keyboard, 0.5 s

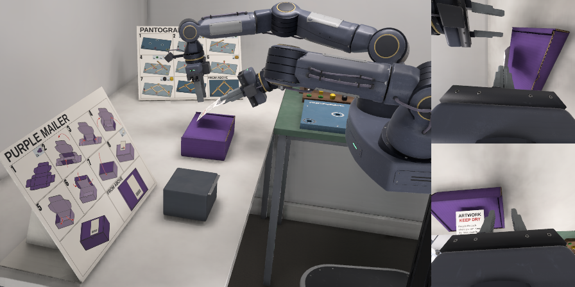R -25 555 1572, 20 98 -3, 16 0 99, 36. L 51 525 1468, -86 50 14, 49 87 -8, 0. Base. Camera 677, 2 42 91, 100 -4 0

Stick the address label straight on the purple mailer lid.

R> a3 f8 s42 L> f30 s1
